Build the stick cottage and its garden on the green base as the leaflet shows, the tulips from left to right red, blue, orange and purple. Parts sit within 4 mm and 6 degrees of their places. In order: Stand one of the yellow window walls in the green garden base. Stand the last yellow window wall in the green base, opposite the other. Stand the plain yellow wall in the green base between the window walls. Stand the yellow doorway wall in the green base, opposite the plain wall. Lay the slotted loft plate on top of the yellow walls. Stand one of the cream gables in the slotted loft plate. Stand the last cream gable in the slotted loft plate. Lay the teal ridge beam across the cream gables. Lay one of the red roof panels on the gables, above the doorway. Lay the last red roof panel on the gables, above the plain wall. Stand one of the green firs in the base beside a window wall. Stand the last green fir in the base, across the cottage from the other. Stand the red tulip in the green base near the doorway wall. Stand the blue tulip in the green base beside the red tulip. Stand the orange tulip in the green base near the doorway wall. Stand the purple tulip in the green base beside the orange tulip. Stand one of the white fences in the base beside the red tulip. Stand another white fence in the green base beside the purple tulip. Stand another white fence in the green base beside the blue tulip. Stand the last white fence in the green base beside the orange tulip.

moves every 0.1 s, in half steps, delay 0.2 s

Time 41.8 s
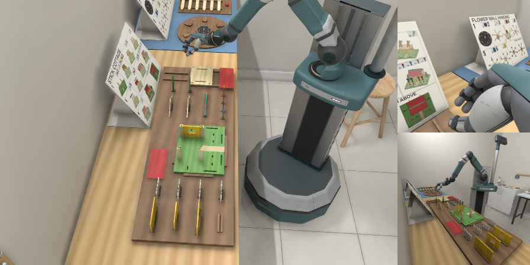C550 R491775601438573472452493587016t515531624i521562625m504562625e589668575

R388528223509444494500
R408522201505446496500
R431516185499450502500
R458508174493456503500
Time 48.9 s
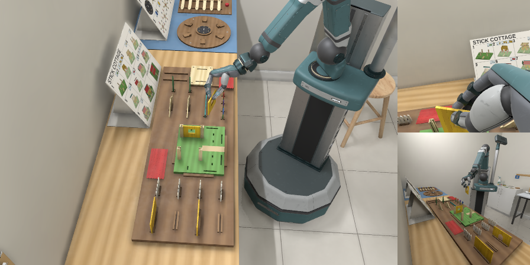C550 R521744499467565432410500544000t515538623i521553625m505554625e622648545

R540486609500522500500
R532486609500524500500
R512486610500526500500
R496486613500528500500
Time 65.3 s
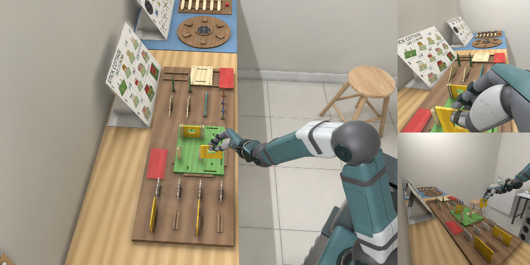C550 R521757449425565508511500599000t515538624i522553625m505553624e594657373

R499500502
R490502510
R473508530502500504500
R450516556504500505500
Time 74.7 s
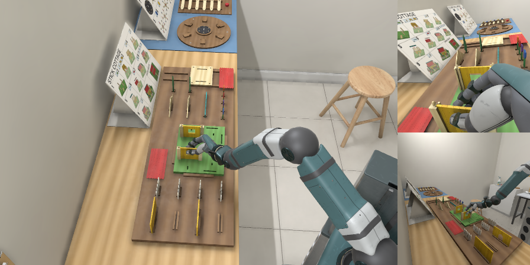C550 R500789470421561508512502599008t515534624i521557625m504557624e574689396

R500496500i500501500
R500478500
R500458500
R499456497503496492500
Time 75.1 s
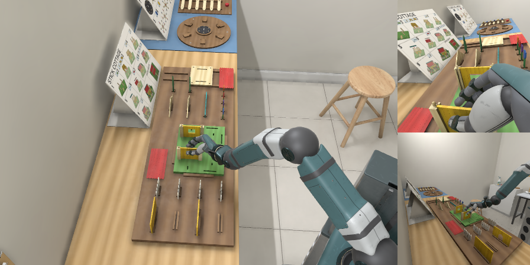C550 R500788470421561508512502599016t515531624i521562626m504562625e574689396

R499466497507490483500
R499480497507486476500
R501488496507482471500
R502494494509480470500
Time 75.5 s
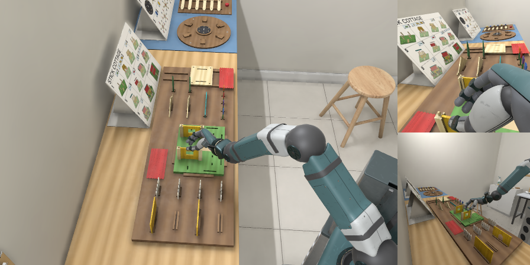C550 R500781470425566507507498600016t515531624i521562625m504562625e576683393

R501496496510480471500
R499496497509480472500
R501498496507480471500
R501496496507478471500
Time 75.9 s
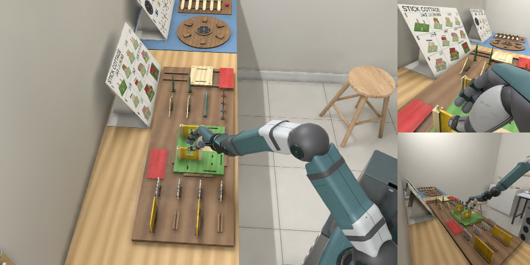C550 R501780469438579503495492600016t515531624i521562625m504562625e577680392

R501498496508478474500
R499498497506486485500
hold
hold
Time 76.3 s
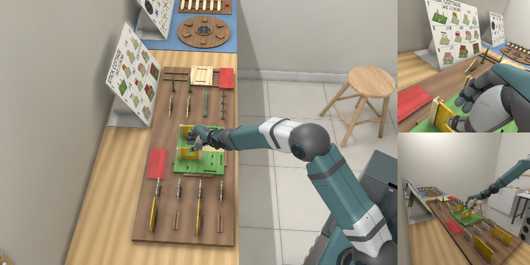C550 R502780468457590499476489596016t515531624i521562625m504562625e578679391

hold
B500500503
B500500514
B500500530
R499500497 B500500545
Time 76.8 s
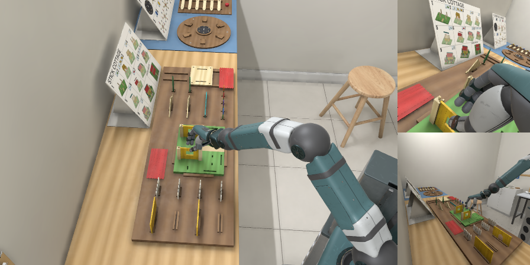C550 R501780467457590499475489596016t515531624i521562625m504562625e578679391

R499500497 B500500558
B500500567
R498500499 B500500573
B500500575
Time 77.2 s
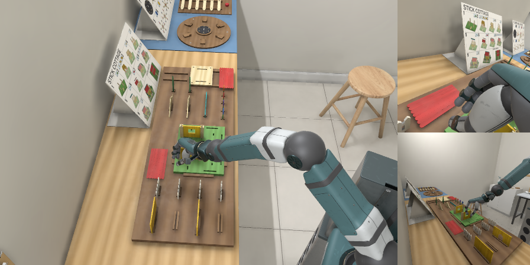C550 R486780448458590493462489592016t515531624i521562625m504562625e573679384

B500500574
B500500568
B500500559
B500500547
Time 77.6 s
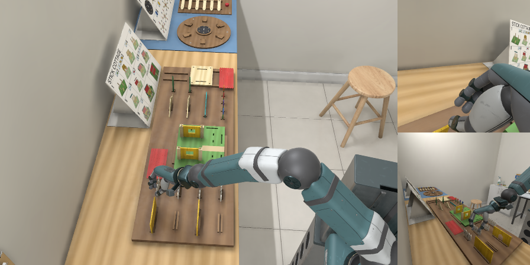C550 R469780415460590484443489581016t515531624i521562625m504562625e568679371

B500500532
R502500501 B500500516
R501500503 B495500505
R501498503 B485500501
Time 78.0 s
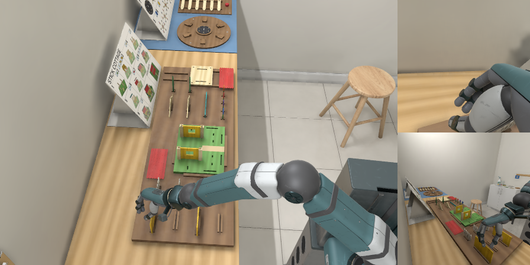C550 R462780394462590479433489574016t515531624i521562625m504562625e565679362

B472500502
B459500503
B448500504
B441500505
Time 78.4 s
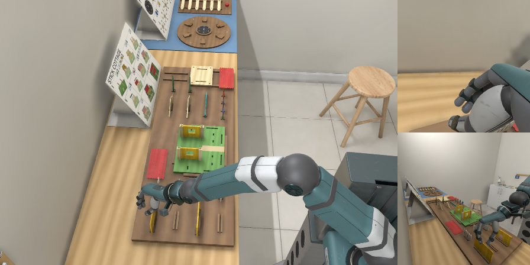C550 R463780401463590479433489573016t515531624i521562625m504562625e566679367

B436500506
B435500507
B436499507
B441499506
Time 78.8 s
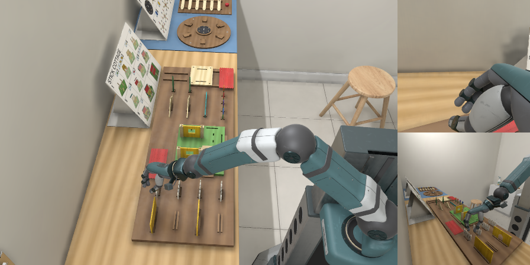C550 R465780424463590479432489573016t515531624i521562625m504562625e568679390

B450500504
B461500501
B473500502
B487500502
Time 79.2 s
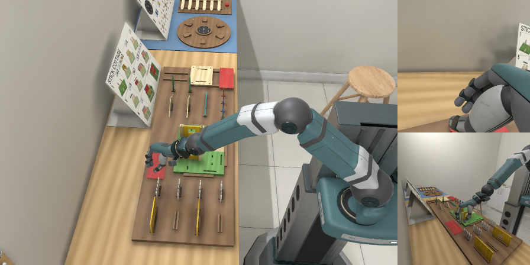C550 R467780445463590478431489571016t515531624i521562625m504562625e570679413

hold
hold
hold
hold
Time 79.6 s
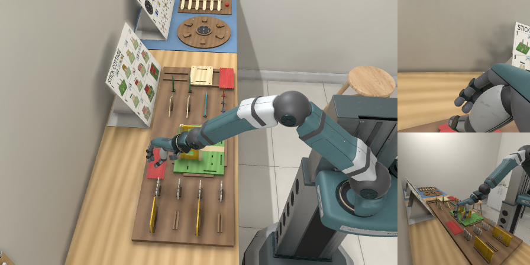C550 R467780448463590478430489571016t515531624i521562625m504562625e571679420

hold
hold
R501500496501498498500
R496502471506488495500
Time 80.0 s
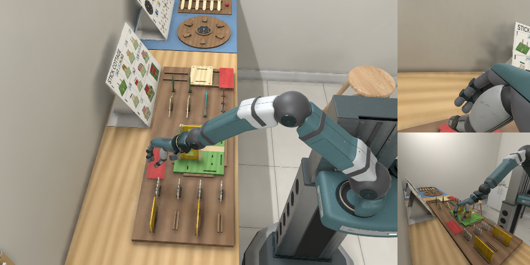C550 R467780449463590478431489571016t515531624i521562625m504562625e571679420

R489504420517468485500
R487506366528444473500
R494506331536428469500
R503504325536424471500
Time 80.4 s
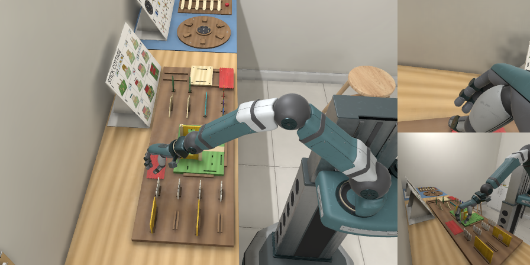C550 R466780441470593480423489563016t515531624i521562625m504562625e570679417

R510502350531434475500
R511500399520454485500
R505498450510478492500
hold
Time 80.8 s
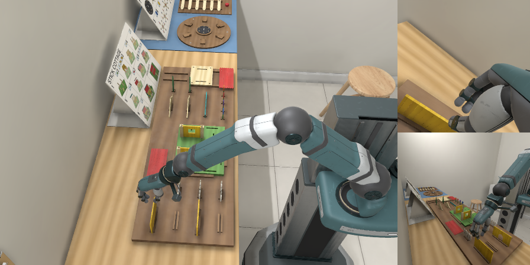C550 R468782407498600498401498512016t515531624i521562625m504562625e569677404

R501500496498500499500
hold
R501502498
R501520498
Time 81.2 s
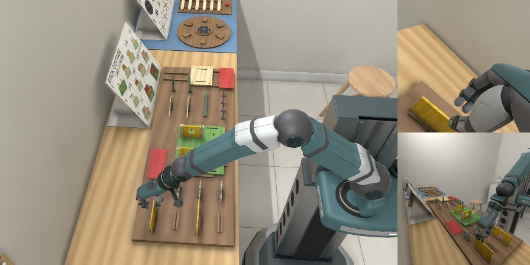C550 R468782404500600500400500506016t515531624i521562625m504562625e568677401

R501540498
R501550498
R500546500
R500530500
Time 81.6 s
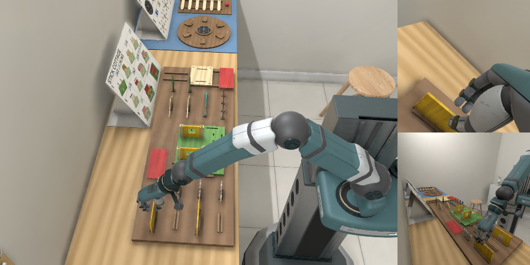C550 R468787403500600500400500506016t515531624i521562625m504562625e567679401

hold
hold
hold
hold
Rt500504500i500495500m500495500
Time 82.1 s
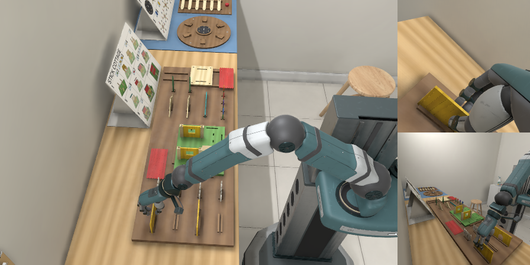C550 R468792403500600500400500506016t515531624i521562626m504562625e565683401

hold
Rt500504500i500494500m500495500
Rt500503500i500494500m500495500
Rt500503500i500494500m500495500
Rt500503501i500494500m500495500
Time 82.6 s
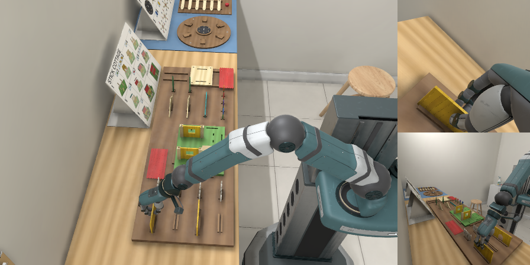C550 R468792403500600500400500506007t515535624i521557626m504557625e565682401

Rt500499500i500498499m500499500
R502486501t501505498i499496498m500499499
R503468499t501510496i499495497m500498498
R514436500t501512496i499493497m500497498
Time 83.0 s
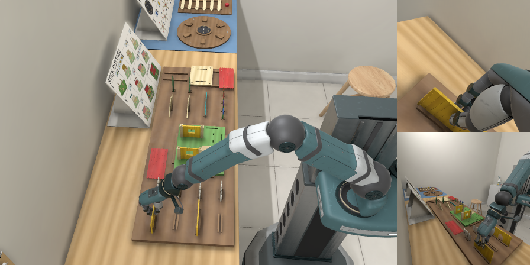C550 R468792403500600500400500506002t515535625i521552626m504553626e565682401

R528412497
R537396499
R540398498500500500500
R527432499
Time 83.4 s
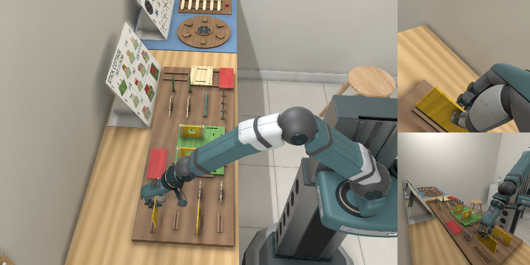C550 R472778403500600500400500506000t515538624i521552625m504553625e571674401

R512472501
R500498500
hold
hold
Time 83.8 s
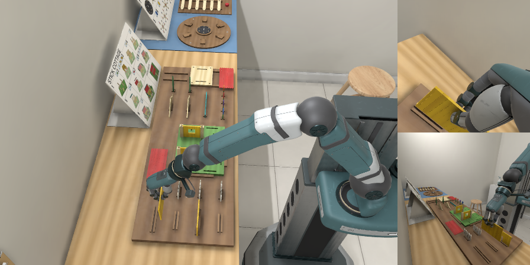C550 R477766403500600500400500507000t515538624i521552625m504553625e580665400

hold
hold
R501498498
R501498498
hold
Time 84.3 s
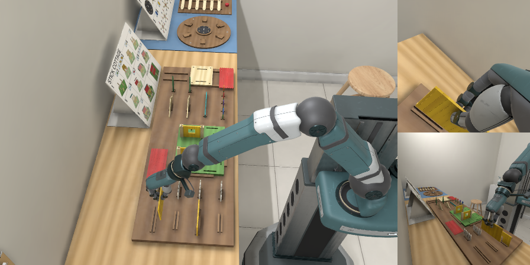C550 R477766403500600500400500506000t515538624i521552625m504553625e580665400

hold
B498500500
B490500501
B477500501
B464500501
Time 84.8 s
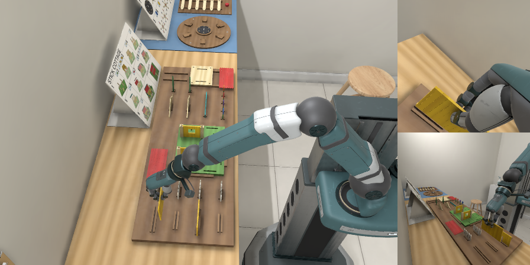C550 R477766403500600500400500506000t515538624i521552625m504553625e580665401

B453500502
B445500503
B438500503
B434500503
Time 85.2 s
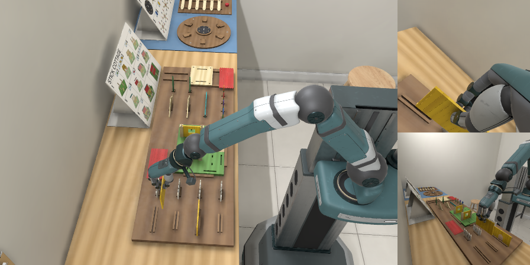C550 R478766413500600500400500506000t515538624i521552625m504553625e581665414

B433500503
B434500503
B438500502
B445500502
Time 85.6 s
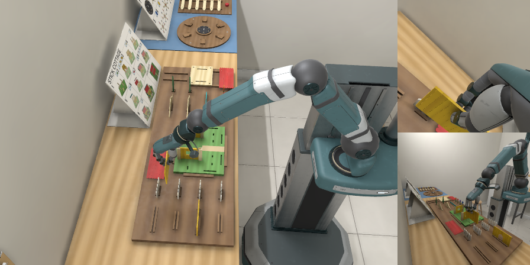C550 R480766442500600500400500505000t515538624i521552625m504553625e583665440

B453500502
R499500497 B464500502
B476500501
hold
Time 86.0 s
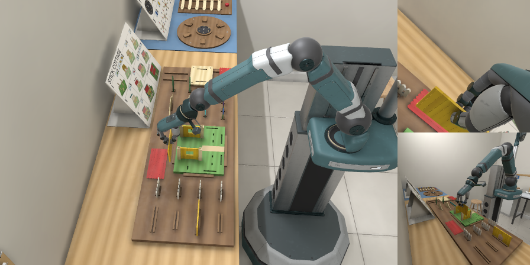C550 R481766464500600500400500505000t515538624i521552625m504553625e584665463

hold
hold
hold
hold
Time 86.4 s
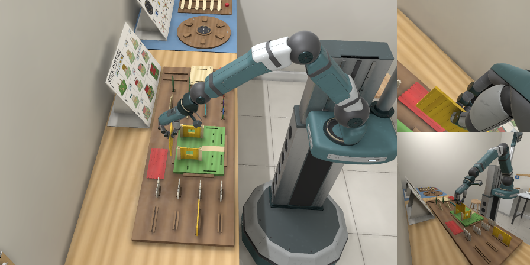C550 R482766469500600500400500505000t515538624i521552625m504553625e585665469

hold
hold
R503496507
R515486532503502502500
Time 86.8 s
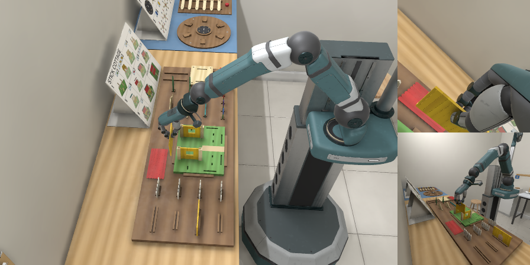C550 R482766469500600500400500505000t515538624i521552625m504553625e585665469

R536472565505504506500
R549464581507506507500
R539472563507504504500
R517490528
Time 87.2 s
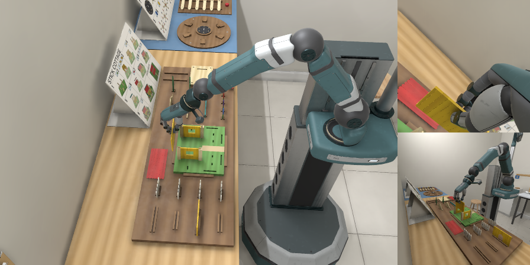C550 R485763476498600502400498506000t515538624i521552625m504553625e589662471

R503500507
hold
Rt500511496i500494498
hold
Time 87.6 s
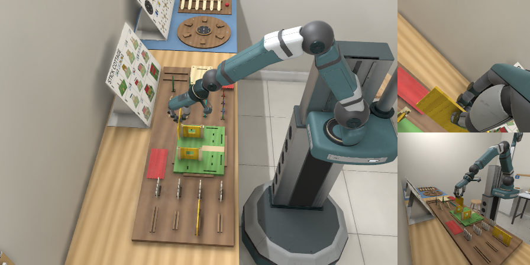C550 R490760484496600505400495508000t515538624i521552625m504553625e594659473

hold
R500518500
R500540500
R500540500
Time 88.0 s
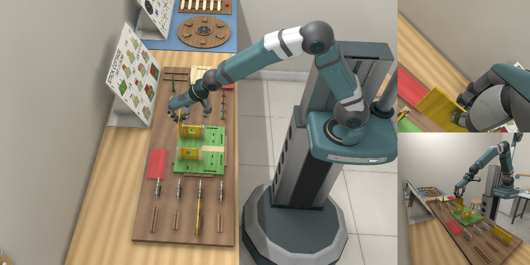C550 R490760484496600505400495508000t515538624i522552625m504553625e594659473

hold
R502502501
hold
hold
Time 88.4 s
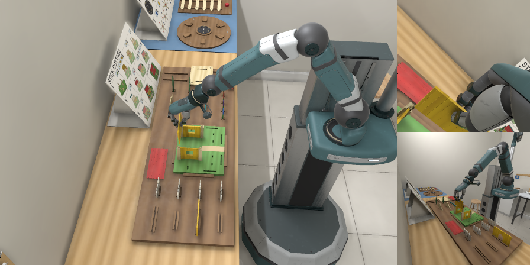C550 R490766484496600505400496508000t515538624i522552625m504553625e591661473

R500504500501500506500
R502508501499502512500
R503510502500502510500
R502510501499502504500
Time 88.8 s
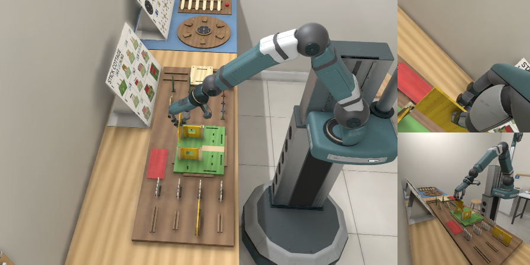C550 R490766484495600505400494508000t515538623i522552625m504553625e591661473

hold
R500504500
hold
hold
